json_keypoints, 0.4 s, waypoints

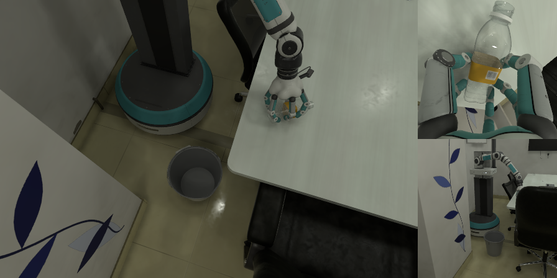R 368 688 789, 35 23 -91, 94 -10 34, 51, tips 0 -53 146, 41 -11 145, 10 14 142, -13 28 145, -46 -19 146. Camera 860 592 1600, -37 -13 -92, -31 95 -1
{"arm": {"points": [325.9, 660.6, 898.0, 335.1, 691.3, 777.0, 401.6, 684.2, 801.2], "thumb": [0.0, -53.0, 146.3], "index": [40.9, -10.8, 145.1], "middle": [9.9, 13.7, 141.6], "ring": [-12.5, 28.2, 144.7], "little": [-45.7, -18.7, 146.2]}}

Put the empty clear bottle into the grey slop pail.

{"arm": {"points": [348.0, 620.5, 938.3, 358.0, 647.3, 818.4, 411.4, 642.8, 835.0], "thumb": [0.0, -44.3, 144.5], "index": [35.2, -12.9, 144.2], "middle": [8.4, 11.0, 141.2], "ring": [-14.5, 13.2, 141.7], "little": [-34.7, -8.7, 144.2]}}
